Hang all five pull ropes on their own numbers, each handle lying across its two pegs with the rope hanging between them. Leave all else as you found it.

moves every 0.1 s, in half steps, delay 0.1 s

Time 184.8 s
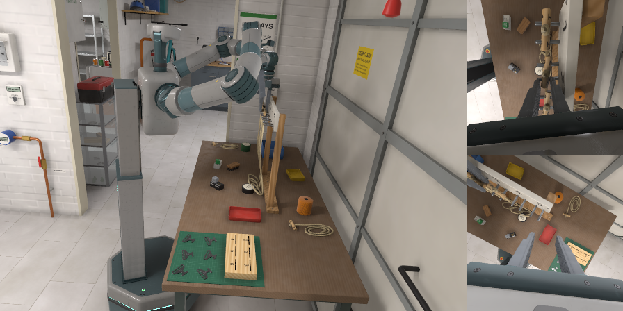C522 R535572604523597509533500406048e508547525 L549607673500600500599500511022e490533734

hold
R493522482501510502500 L498492501
R491544463503520503500 L498476501
R490562446503530503500 L493446501e487476490
R486568442503532503500 L479424499
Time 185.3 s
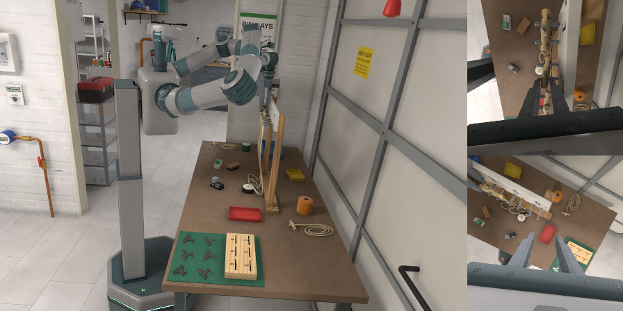C522 R534573603523597508531501405048e506550523 L549607673499600500599501511022e490533734

R484568441501532504500 L442430501
R485568443502532506500 L403452504e456452538
R491568448502532506500 L375476508e447452553
R497568451501532504500 L367492517e445456560
R502570452501532504500 L372512536e446470570
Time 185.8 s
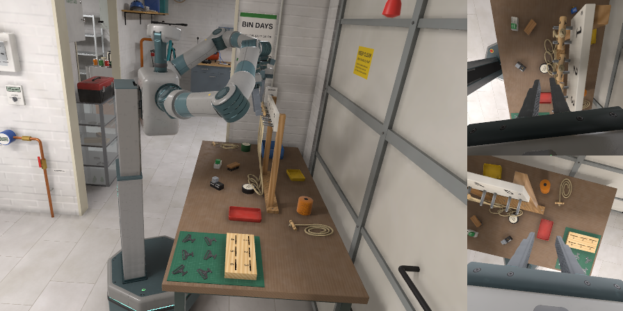C522 R533590589521598505505504400048e500562513 L536595673501600500599499511022e482523739

R508570455501532504500 L387528558500500503503
R513570459502532506500 L413546583500498503500
R518568465503532503500 L439556603e461524598
R525568467503532503500 L456564615e462534600
R529568472503532503500 L465566619498498501504e461540598
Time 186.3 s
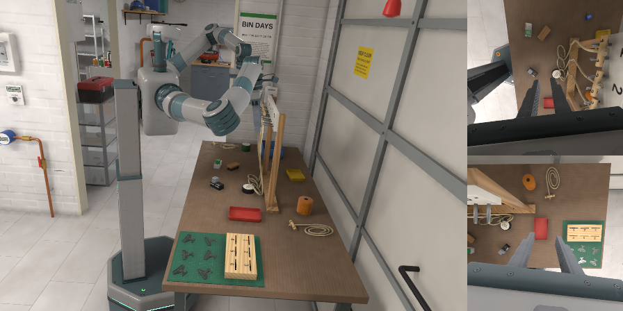C522 R534603580519598502484505401048e493572506 L516600683501600500599499511025e470520757

R536570474501532504500 L466566617e459544595
R541570477501532504500 L468566616500498500500e456548592
R546570481503532503500 L467568619e454550589
R550568485503532503500 L469568618501498502503e449552587
R551568487503532503500 L469566618e446554582
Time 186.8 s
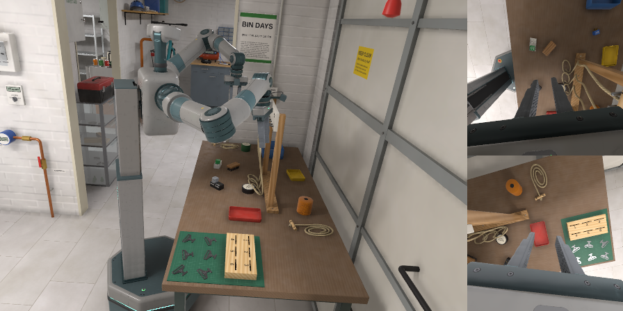C522 R543620574515599500459506409048e491577504 L509615710500600499599500513029e461529778

R551568487503532503500 L469566618e442558581
R553568486503532503500 L467566619502498499500e437556574
R553568486503532503500 L469566618502496499504
R554568487501532502500 L468566616
R552570489501532502500 L469566618
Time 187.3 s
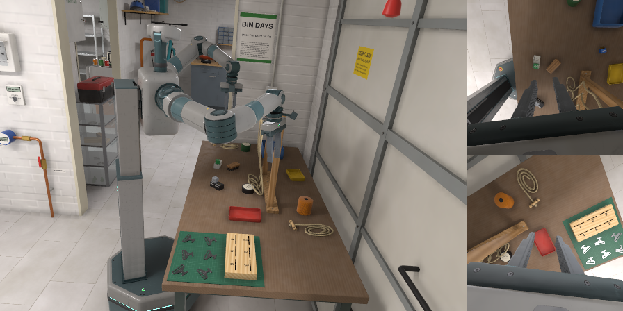C522 R554634571511599499441506420048e494579506 L504628733500600499599500514036e447540796

R554570487501532502500 L469566618e430562557
R552570489503532503500 L469568618501498502504e428558551
R554568487503532503500e536500525 L469566618e426570549
R553568486503532503500 L469568618502498499500e427584546
R554566487503532503500 L469566618502498499500e423576542
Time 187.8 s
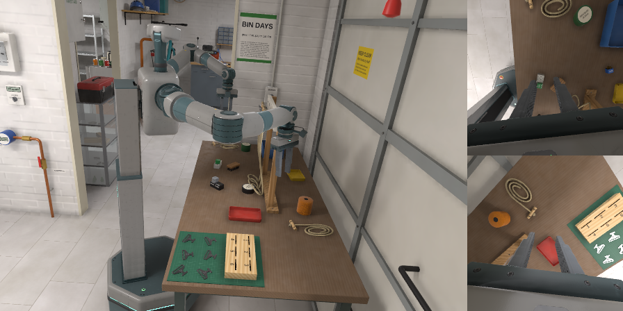C522 R567651568507600498422504438048e500580510 L498644760500600499599500516040e432554809

R552568489503532503500 L469568618502498499504e430562531
R552570489503532503500 L469566618e435556524
R553570486501530502500 L469566618502498499500e439564521
R551572487501530502500 L469566615e444562517
R547574488501528502500 L469568615502496499503e449554513
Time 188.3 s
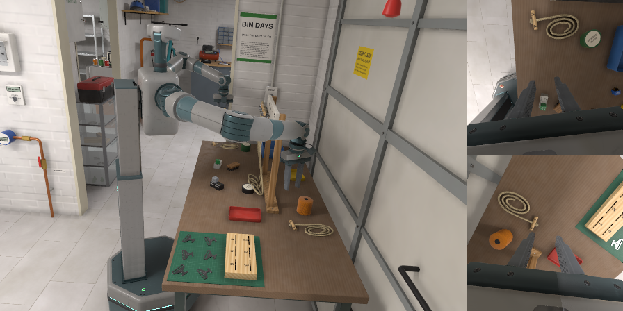C522 R578666565503600498409502458048e509582516 L493659784500600499599500517044e416569816

R541576490501526502500 L470574609e465542508
R538576490501522502500 L474582601
R532578492503520500500 L475592587
R528578493503516500500 L479600573e500546503
R521580494502512499500 L486606555e514548502
